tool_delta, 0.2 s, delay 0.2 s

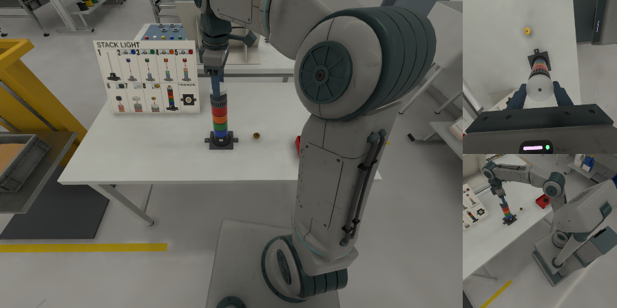R -40 332 496, -1 100 0, -16 0 -99, 53. Base. Head 9 54. Camera 1373, 0 81 58, 100 0 0

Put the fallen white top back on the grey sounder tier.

R501500509500500500494 B500500500
